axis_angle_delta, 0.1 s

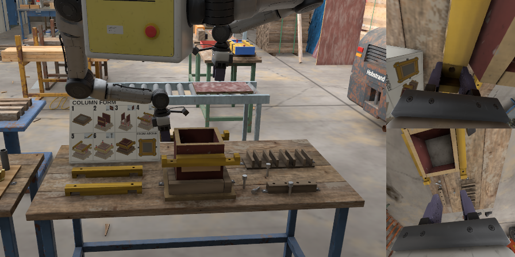R 350 -200 450, -1 5 -100, 95 30 0, 40. L 346 19 169, 4 -13 -99, -95 -31 0, 35. Camera -1210 -423 826, 91 19 -36, 21 -98 2

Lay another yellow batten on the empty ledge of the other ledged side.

right position: 0.0 0.0 0.0
left position: -0.2 -0.1 -0.2; rotation: -0.72 -0.69 0.00 0.5; gripper: 0.0
